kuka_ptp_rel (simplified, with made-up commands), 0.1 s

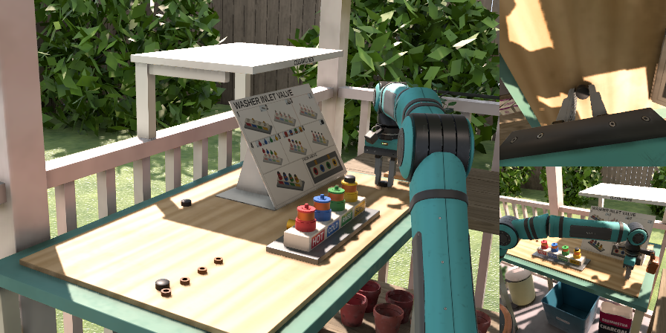R joints 35 34 61 0 85 25, 816 -530 26, 0 0 -100, 87 50 0, 24. Base. Camera -384 609 517, 83 -49 -27, -51 -86 2

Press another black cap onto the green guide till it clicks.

PTP_REL {A1 0.04, A2 -0.10, A3 -0.90, A4 0.00, A5 0.99, A6 -0.03}
GRIP(17.8)
